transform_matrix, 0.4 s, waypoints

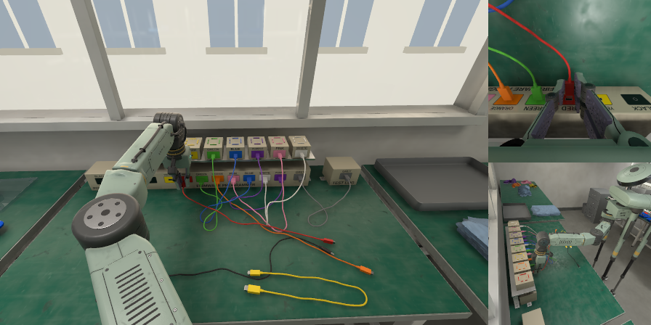R 822 396 62, 15 5 -99, -28 96 0, 16. Base. Camera 243 22 566, 82 21 -54, 25 -97 0
matrix: -0.949 -0.278 0.149 0.822 -0.274 0.960 0.048 0.396 -0.156 0.004 -0.988 0.062; gripper: 0.016
base: 0.000 0.000 0.000

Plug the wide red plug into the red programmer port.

matrix: -0.950 -0.278 0.141 0.831 -0.274 0.961 0.047 0.398 -0.149 0.006 -0.989 0.062; gripper: 0.000
